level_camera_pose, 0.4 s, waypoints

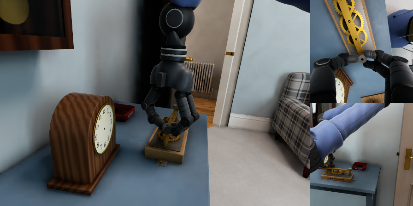R 44 216 437, 0 100 0, 80 0 -60, 11, tips 0 -18 158, 15 15 159, -15 15 160. Base. Camera 299, 2 32 95, 100 -7 0
R511554359500600500580500440011t500500500i500500500m500500500 B500500500

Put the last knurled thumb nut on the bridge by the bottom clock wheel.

R511554359500600500515500401000t500505498i500497498m500497499
